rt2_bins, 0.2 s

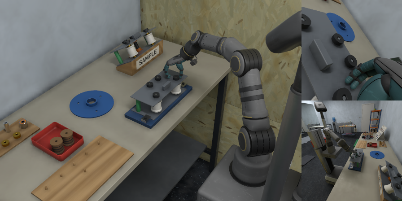R 534 -218 111, 0 0 -100, 94 33 0, 36, tips 4 11 104, 20 60 105, 5 60 105. Base. Camera -184 929 1012, 47 -64 -61, -81 -58 -2

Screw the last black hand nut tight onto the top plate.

0 116 120 128 128 128 130 162 128 128 128 128 128 128 128 128 128 128 128 128
